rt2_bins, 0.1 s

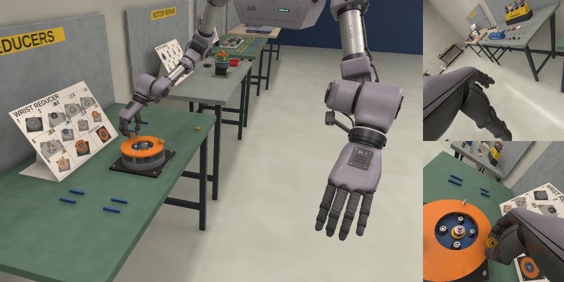R 339 -456 106, 0 0 -100, 98 -18 0, 20, tips 15 28 124, 22 63 125, 5 64 125, -12 43 56, -28 40 51. L 593 425 300, 0 0 -100, -100 0 0, 96, tips 15 12 123, 26 -105 124, 5 -106 125, -16 -106 122, -40 -102 103. Base. Camera 1125 490 692, -73 -50 -46, -57 82 3

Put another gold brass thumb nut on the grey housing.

0 128 128 126 128 128 128 239 128 128 128 128 128 128 128 128 128 128 128 128 128 128 128 128 128 128 128 128 128 0 128 128 128 128 128 128 128 128 128 128 128 128 128 128 128 128 128 128
